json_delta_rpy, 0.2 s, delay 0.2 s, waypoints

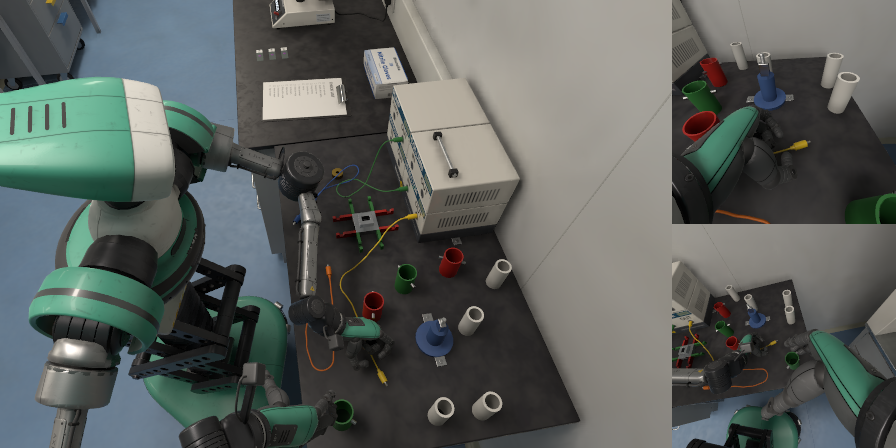R 389 -272 268, -11 67 -73, 94 -16 -29, 96, tips 15 -12 123, 21 106 124, 4 106 125, -13 107 122, -28 104 102. L 528 -145 36, 28 -46 -84, -86 -52 0, 13, tips 18 -27 106, 17 -67 108, 6 -43 74, -10 -40 66, -21 -39 59. Base. Camera 474 -457 1016, -5 58 -82, 100 9 -1

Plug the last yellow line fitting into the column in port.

{"right": {"position": {"x": 1.1, "y": 0.2, "z": -1.2}, "rotation": {"roll": 0.2, "pitch": -0.2, "yaw": 0.1}, "thumb": {"thumb_x": -0.1, "thumb_y": 0.1, "thumb_z": 0.0}, "index": {"index_x": 0.0, "index_y": -0.1, "index_z": 0.0}, "ring": {"ring_x": 0.0, "ring_y": -0.1, "ring_z": 0.0}, "little": {"little_x": 0.0, "little_y": -0.1, "little_z": 0.0}}, "left": {"position": {"x": 11.3, "y": -9.7, "z": -8.6}, "rotation": {"roll": 0.0, "pitch": 0.0, "yaw": 0.1}, "thumb": {"thumb_x": -0.1, "thumb_y": 0.0, "thumb_z": 0.0}, "index": {"index_x": -0.1, "index_y": 0.2, "index_z": -0.1}, "middle": {"middle_x": -0.3, "middle_y": 0.0, "middle_z": -0.5}, "ring": {"ring_x": 0.0, "ring_y": -0.2, "ring_z": -0.5}, "little": {"little_x": 0.2, "little_y": 0.1, "little_z": 0.0}}, "base": {"forward": -0.2, "left": -0.4, "turn_left": 0.0}}
